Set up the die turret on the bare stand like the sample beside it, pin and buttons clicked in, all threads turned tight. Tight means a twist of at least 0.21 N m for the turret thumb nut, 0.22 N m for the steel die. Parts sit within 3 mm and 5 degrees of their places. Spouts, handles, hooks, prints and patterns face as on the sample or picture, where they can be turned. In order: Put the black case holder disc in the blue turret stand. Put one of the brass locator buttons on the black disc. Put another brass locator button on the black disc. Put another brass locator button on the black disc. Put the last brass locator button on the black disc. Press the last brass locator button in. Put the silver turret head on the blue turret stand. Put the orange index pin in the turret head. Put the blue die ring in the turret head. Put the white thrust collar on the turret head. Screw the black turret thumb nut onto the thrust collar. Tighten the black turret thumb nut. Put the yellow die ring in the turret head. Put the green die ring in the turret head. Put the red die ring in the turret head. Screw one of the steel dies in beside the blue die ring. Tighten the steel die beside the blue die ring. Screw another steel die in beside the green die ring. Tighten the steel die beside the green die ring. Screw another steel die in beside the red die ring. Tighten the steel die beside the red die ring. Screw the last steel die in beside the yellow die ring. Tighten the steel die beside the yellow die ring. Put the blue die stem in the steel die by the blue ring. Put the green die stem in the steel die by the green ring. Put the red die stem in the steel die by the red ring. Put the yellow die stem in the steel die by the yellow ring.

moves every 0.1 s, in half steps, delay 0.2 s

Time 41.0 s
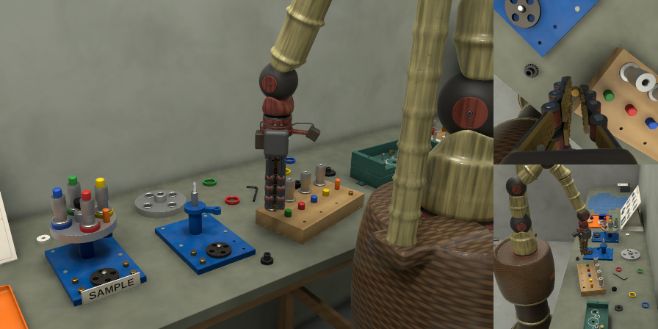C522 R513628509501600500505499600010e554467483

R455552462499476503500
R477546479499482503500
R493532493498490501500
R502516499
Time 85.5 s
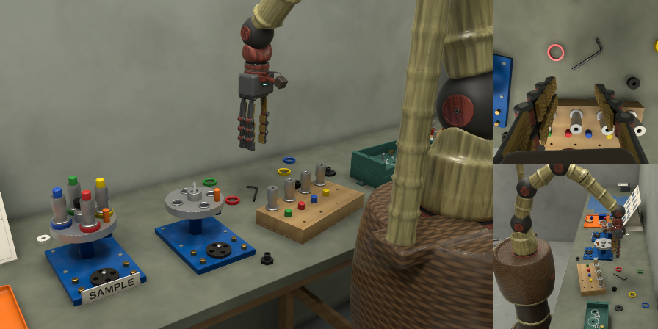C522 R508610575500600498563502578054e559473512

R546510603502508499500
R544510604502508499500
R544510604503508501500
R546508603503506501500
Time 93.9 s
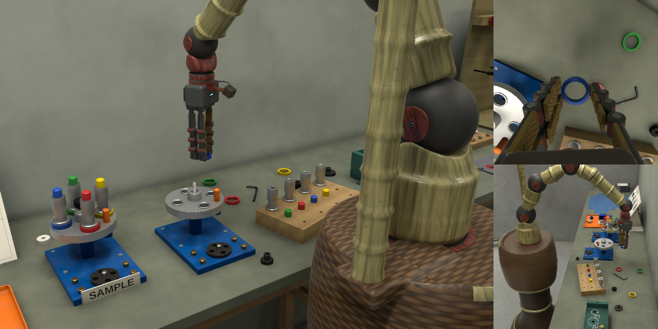C522 R472614560500600500542500591040e526480497

R502494492500494500500
R498490478500490500500
R491484456500488500500
R489480438500488500500
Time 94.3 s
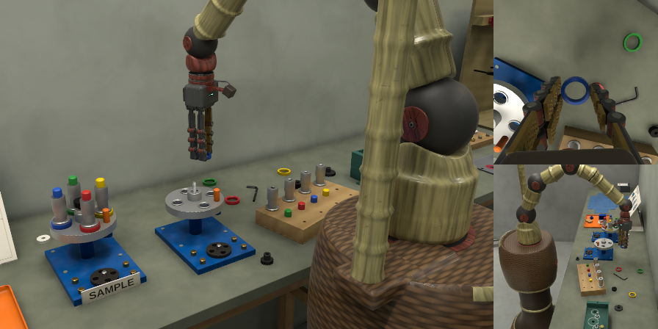C522 R472614559500600500539500592040e526480497

R486476421500486500500
R484472411498486501500
R483472405498488501500
R482478403498488501500
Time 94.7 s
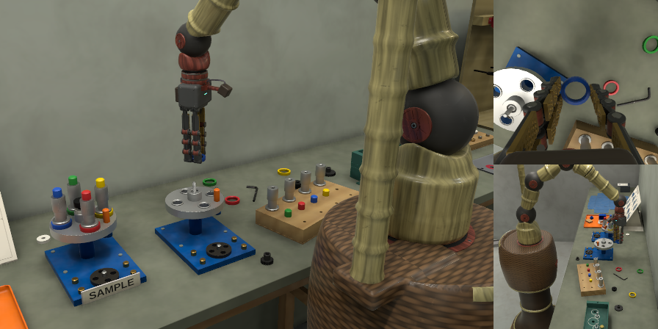C522 R468609543500600500529499596040e527473486

R480488401497488499500
R482498403497486499500
R483514414498486501500
R486528426498486501500
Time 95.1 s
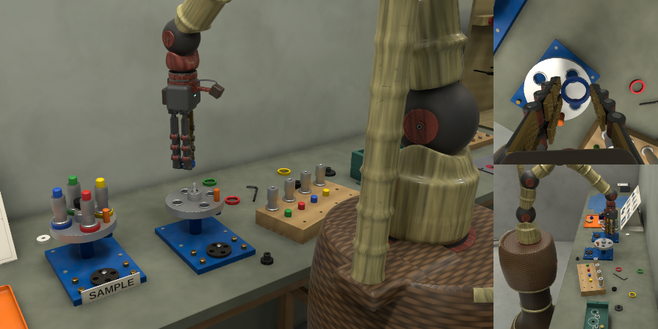C522 R464607522501600500520500598040e527468475

R491544449498488501500
R495552470498490501500
R500544488498494501500
R502526496
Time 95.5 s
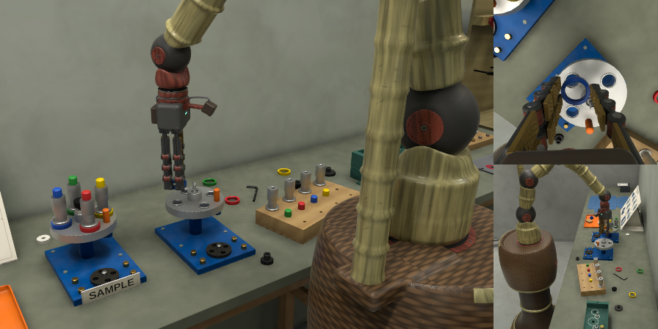C522 R461616510501600500511500599040e523471472

R506510498501498502500
hold
hold
hold
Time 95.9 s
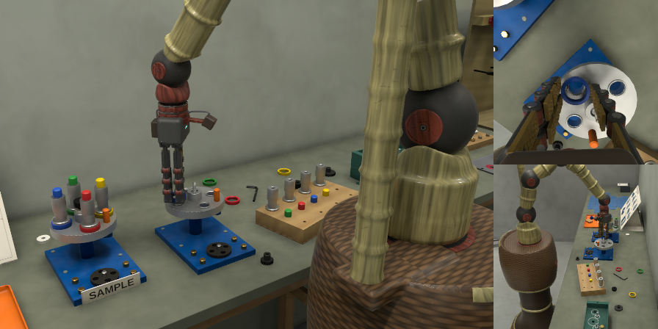C522 R461620510500600500509500600040e522473473

R500502500
R500508500
R502512499
R503510501
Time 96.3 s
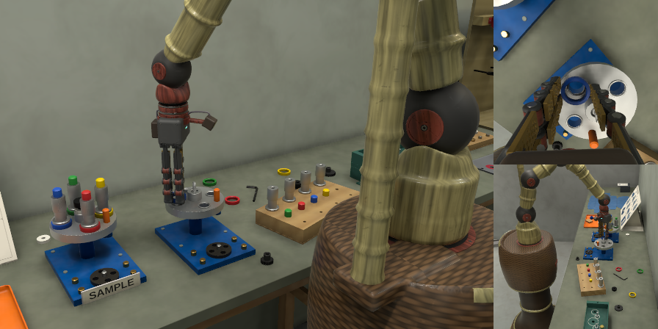C522 R461621510500600500509500600040e521473473

R503506501
hold
hold
hold
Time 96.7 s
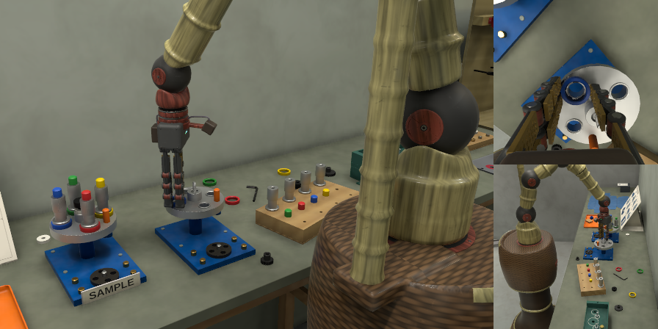C522 R461623510500600500509500600040e520475474

R503498498500500500510
R503498498500500500509
hold
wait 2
R503496501
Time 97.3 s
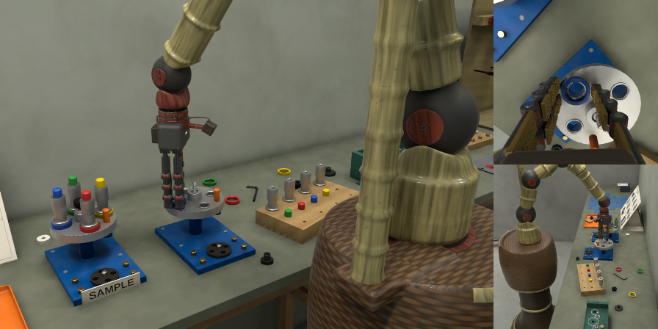C522 R461623510500600500509500600049e520475474

R503488501
R503478501
R497456499500496500500
R492430498500492500500
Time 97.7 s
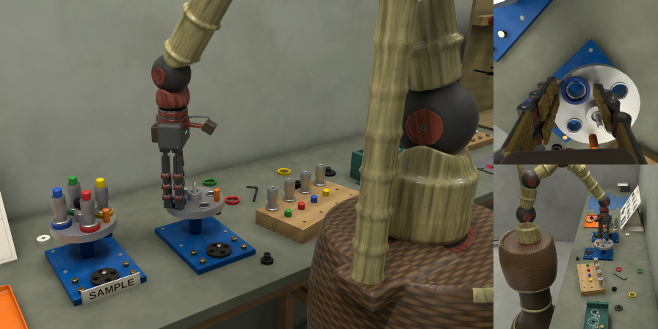C522 R461622510500600500509500600049e521474473

R474412500500488500500
R454410498500484500500
R426420499500482500500
R407436499499484498500
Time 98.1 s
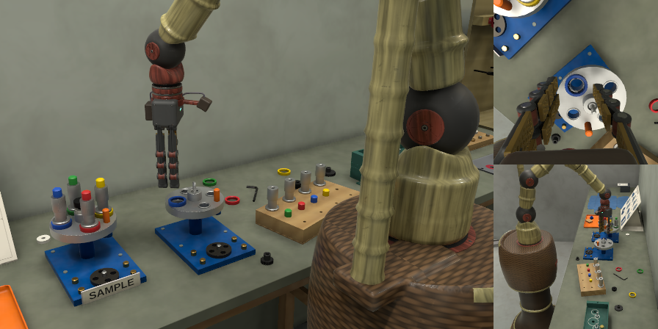C522 R457608510500600500503500600049e524469470

R397456498499484498500
R393470499498484501500
R392480497499486503500
R390486498501486502500
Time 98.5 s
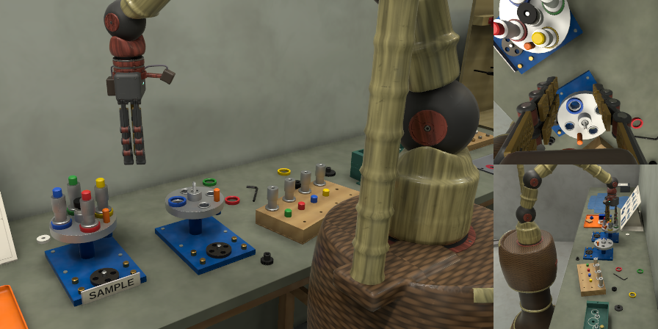C522 R434596510501600500489501599049e514472470

R390494498501486502500
R390502498499486503500
R393514499499486503500
R395528498501486502500
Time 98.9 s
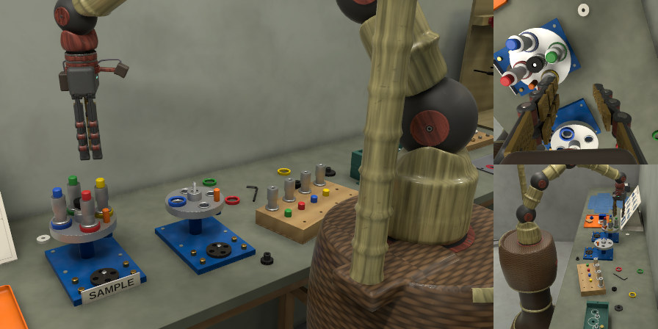C522 R413594509501600500480501598049e503481471

R404548497501486502500
R416568498499486503500
R436586500499486503500
R455598500500486504500
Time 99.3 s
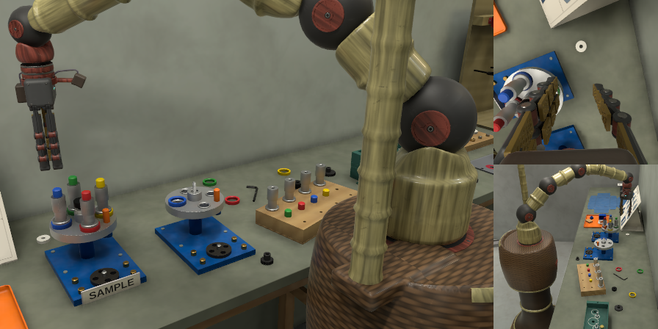C522 R390602509502600499470501595049e486499474

R473604498502488503500
R487604499502488503500
R497600499
R503592501499496503500
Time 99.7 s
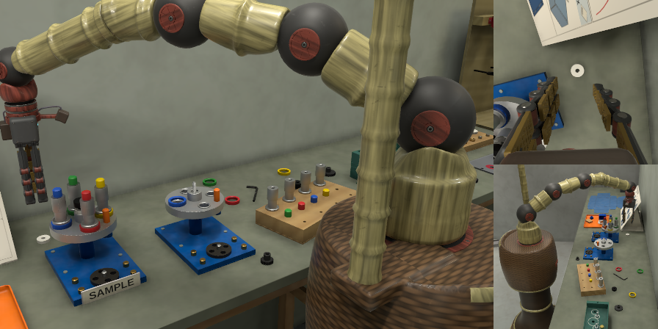C522 R380626509501600500460501591049e475524476

R506574501
R506550501
R504522500
hold
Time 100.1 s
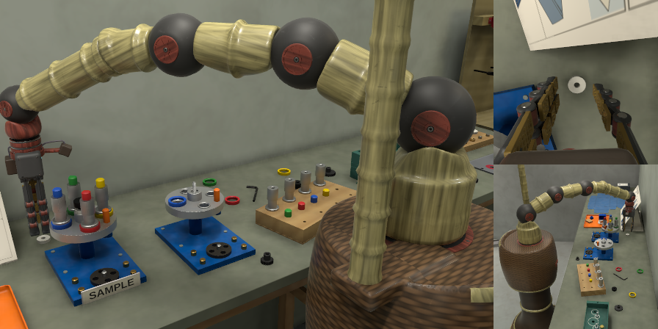C522 R380643509501600499458501591049e473535477

R503496498
hold
hold
R504496500
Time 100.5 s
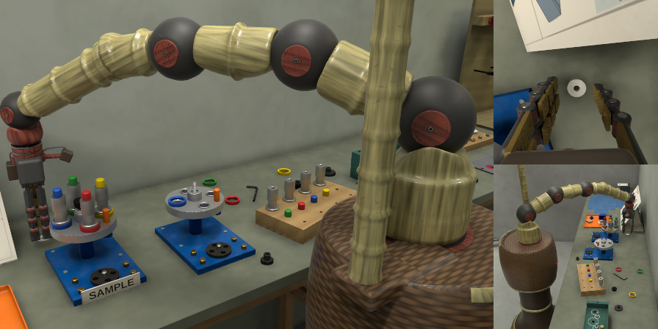C522 R380644509500600499458501591049e473535477

hold
R507494500
R507494500
hold
hold
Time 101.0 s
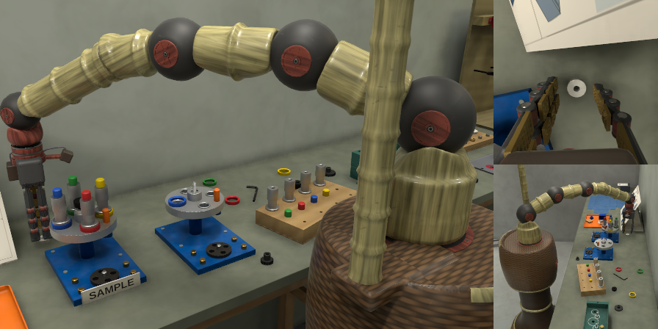C522 R380644509500600499458501591049e473535477

hold
R506504501500500500492
R507514503
R507520503
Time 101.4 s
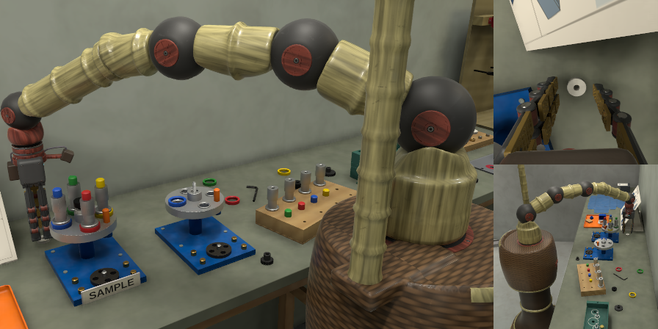C522 R380644509500600499458501591049e473535477

R504518500
R503510498
hold
hold
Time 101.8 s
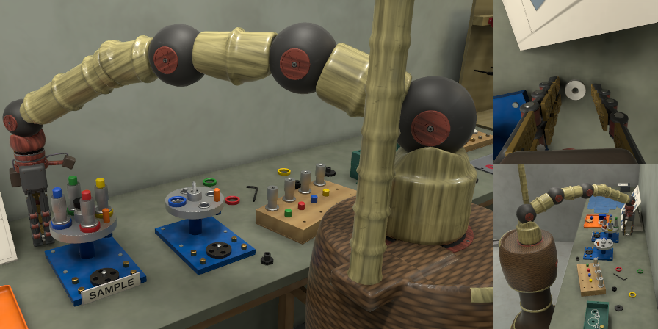C522 R381649510501600499458501591041e472538477

hold
hold
R504496500
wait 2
R504494500501500502460
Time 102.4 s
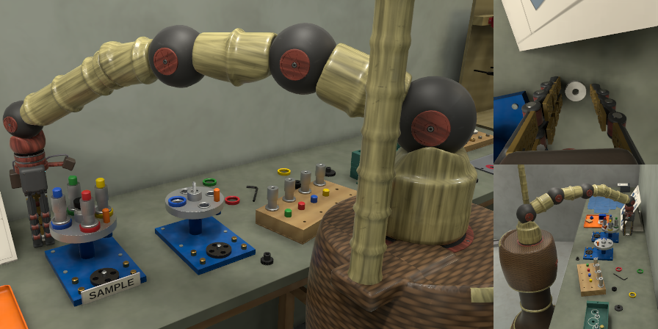C522 R381649510501600499458501591041e472538477

hold
hold
hold
hold
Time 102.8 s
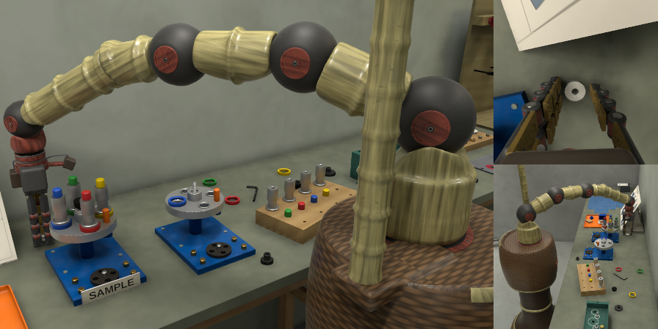C522 R381649510500600500458500591041e473537477

hold
hold
hold
hold
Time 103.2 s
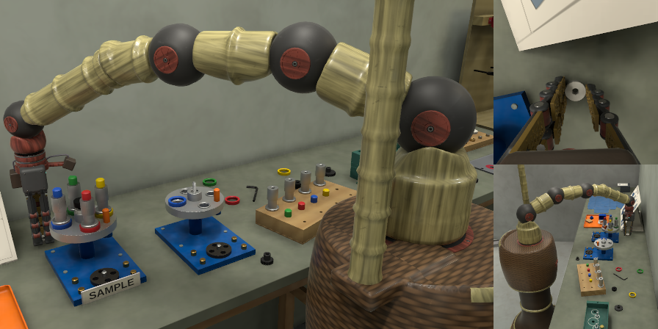C522 R381649510500600500458500591028e473538477

R503484498
R503468498
R504440500
R506416498500502500500
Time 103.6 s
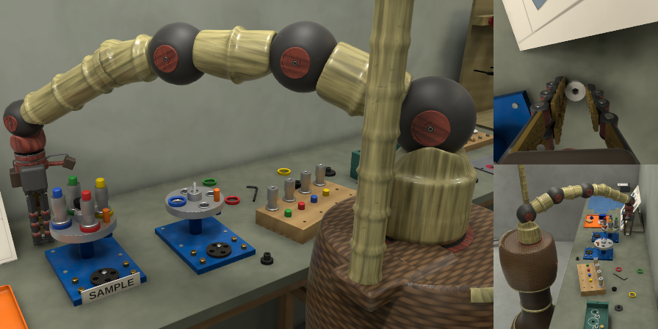C522 R381648510500600500458500591028e473537477

R509396499499508498500
R512388500499514498500
R523386502499520498500
R537388503500524500500
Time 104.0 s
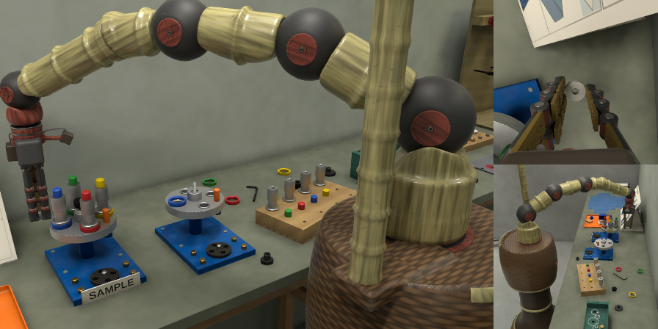C522 R381630510500600500461500592028e475526476

R556398503500528500500
R573410504499530498500
R590430505499530498500
R603450506499528498500
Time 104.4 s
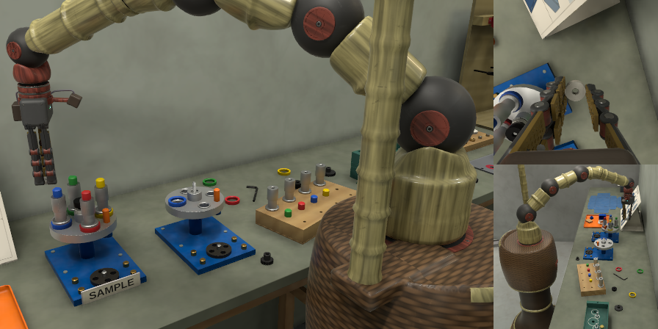C522 R392606511499600500481500598028e486501475

R611468508499528498500
R614482509501526497500
R616494508501526497500
R616500508499526498500
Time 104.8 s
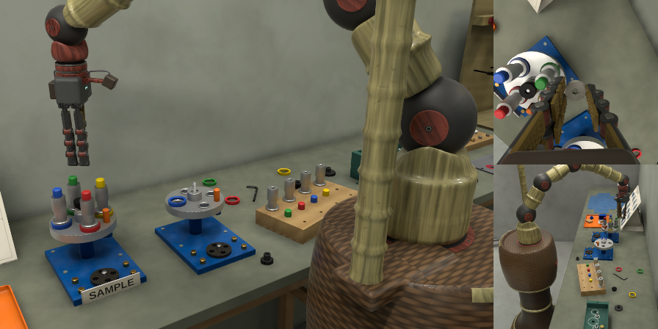C522 R411599512499600500500500600028e498487474

R616502508499526498500
R616504508499524498500
R616506508501526497500
R613508507501528497500
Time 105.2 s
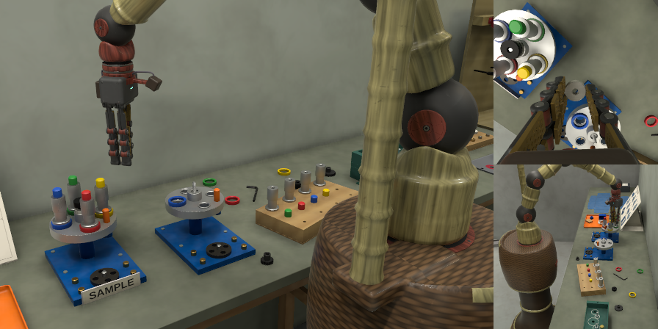C522 R438600514499600500520500598028e516473472

R611512508499530498500
R609516507499534498500
R591524506499536498500
R569528504501536497500
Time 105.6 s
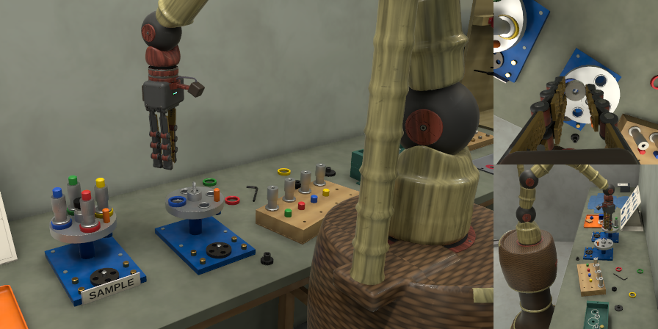C522 R461604516499600499542501591028e529466471

R539530502501528497500
R517524501500518500500
R504512500500508500500
hold
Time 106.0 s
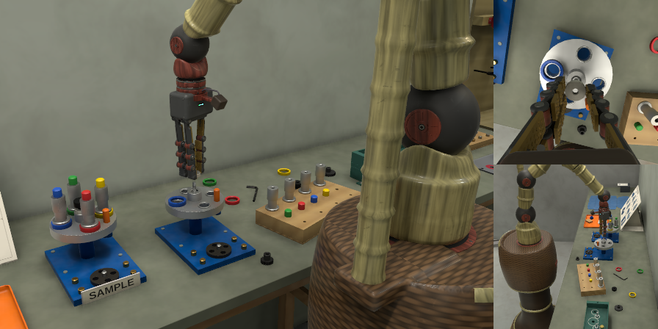C522 R471610517500600499560500580028e531467472

hold
R504496500
hold
hold
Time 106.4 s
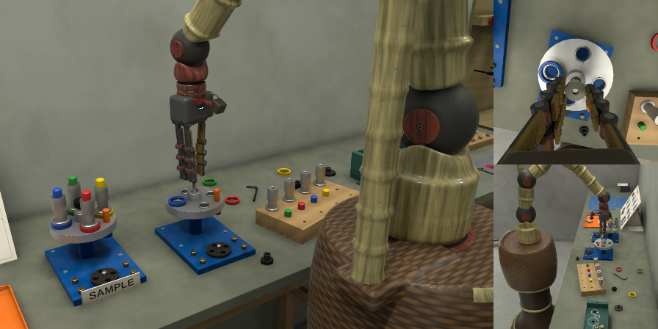C522 R471610516500600499560500580028e531467473

R500498500
R500498500
hold
hold
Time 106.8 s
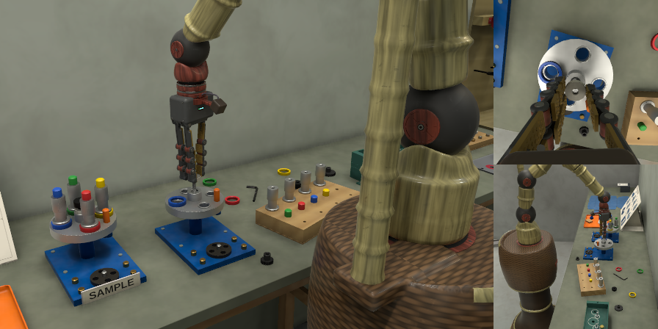C522 R470611517501600499560500580028e530467473

R503502501
R503508501
R502510499
R502510499
R503506498
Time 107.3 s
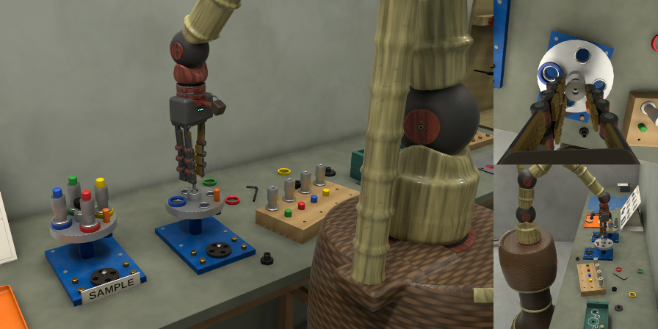C522 R470612517501600499560500580028e529468474

R505508497
R504516500
R501524502
R501520502
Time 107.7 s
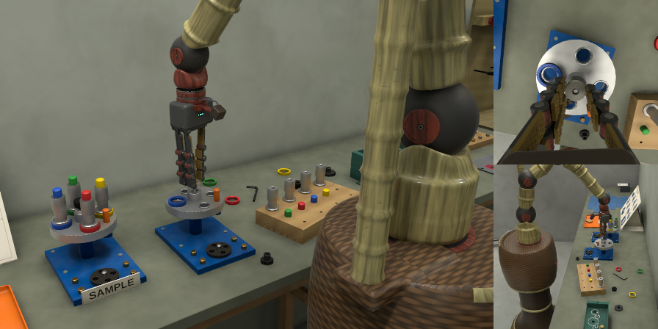C522 R470614517500600499560500580028e529469474

R501510502
hold
hold
R502502499501500502510
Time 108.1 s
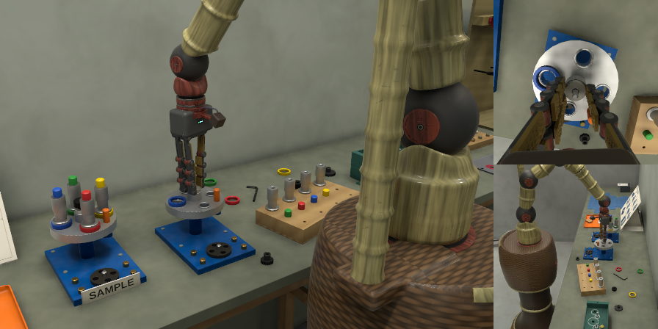C522 R470618517501600499560500580028e527471476

hold
hold
hold
hold
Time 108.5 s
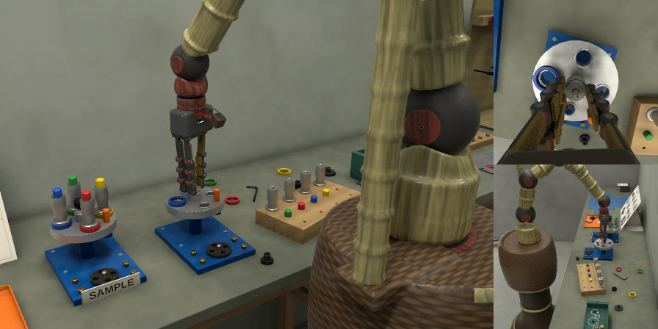C522 R470618517500600500560500580028e526471476

R504494500
R506488498
R504480500
R503474498
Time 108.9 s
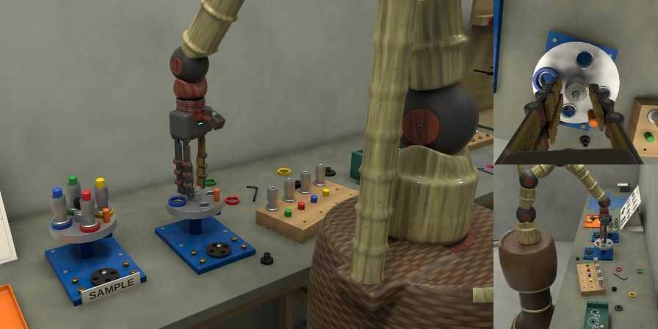C522 R470619517500600500560500580038e527471475

R502472499
R502478499
R503486501
R503494501
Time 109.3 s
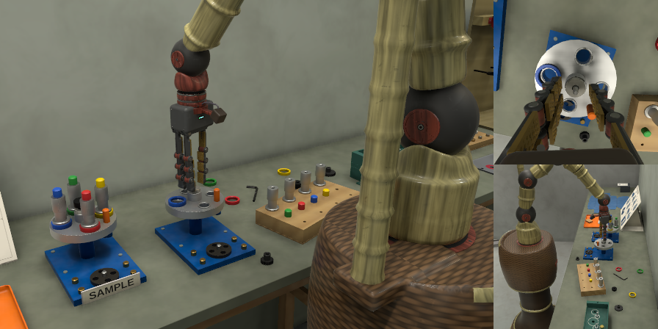C522 R470615517500600500560500580038e529469474

hold
hold
R504486500500498500505
R507474503500496500500
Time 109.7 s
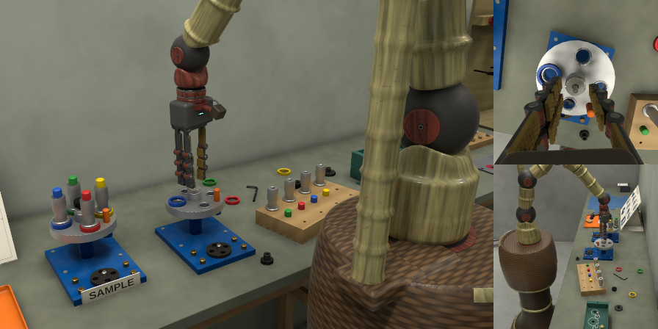C522 R470614517500600500560500580038e529469474

R518460517500492500500
R536458534500490500500
R556464555500488500500
R568478571500488500500
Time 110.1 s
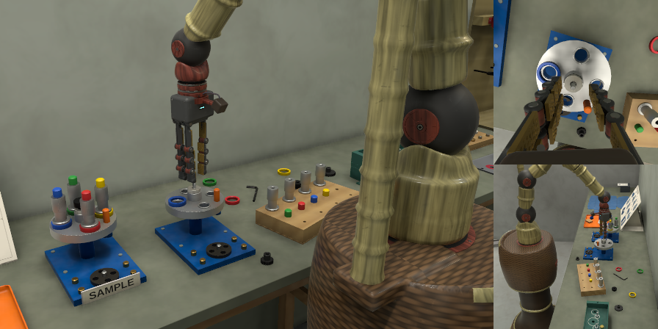C522 R472608519500600500557500582038e533466473

R575492578500488500500
R575500578500490500500
R575506578502490499500
R575510578502492499500
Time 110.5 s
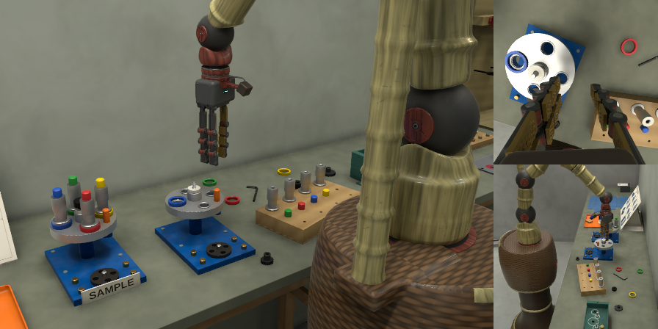C522 R486605534499600499549501587043e540465479

R577512577502492499500
R578514579502492499500
R576514580502492499500
R575514578502492499500
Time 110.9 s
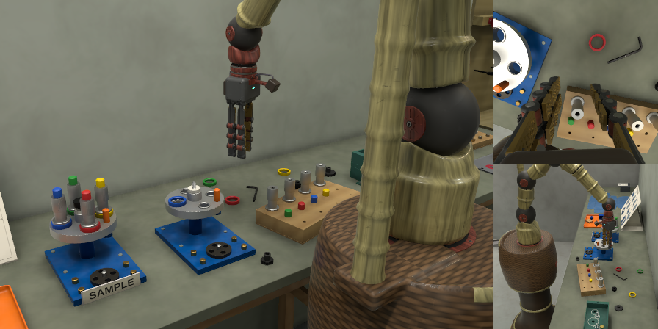C522 R502607551499600499544501590043e545468488

R575514578503492498500
R577514577503492498500
R577516577502490499500
R574520576502490499500
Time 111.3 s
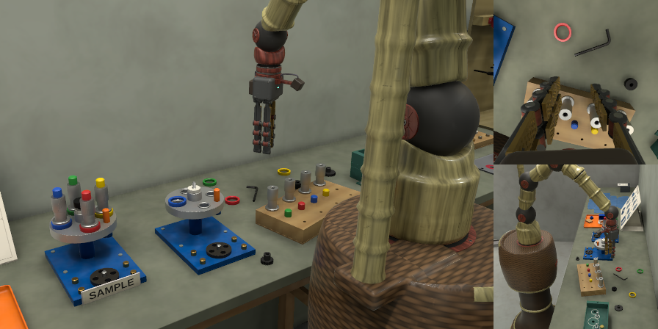C522 R517611568499600499539501592043e551472498

R569532572502490499500
R562548565502488499500
R548572550502488499500
R534586535502490499500
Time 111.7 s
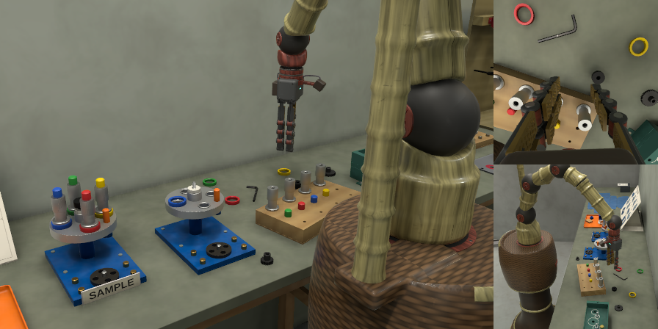C522 R532617584499600499531501595043e556480510

R518590517502492499500
R508578505503494498500
R501556497
R497534495
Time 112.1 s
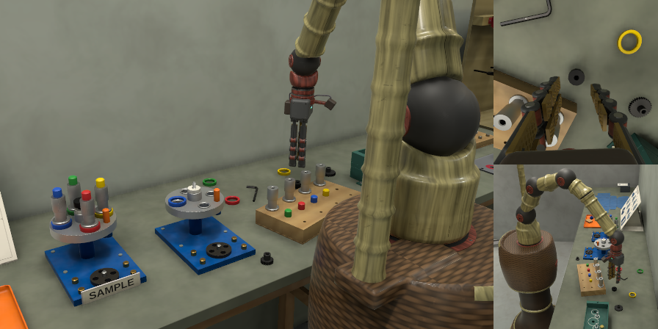C522 R539632591499600498525502597043e557489519

R498514497
hold
hold
hold
